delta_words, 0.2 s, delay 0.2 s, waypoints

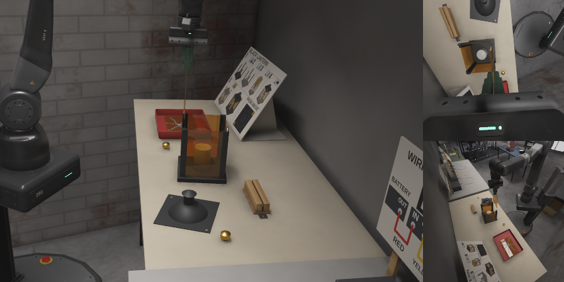R -45 389 1361, 0 100 0, -100 0 -5, 3. Base. Camera 738, 3 42 91, 100 -8 0

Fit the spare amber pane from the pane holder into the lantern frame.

R down 7 tipaway 0 close 3 B500500500
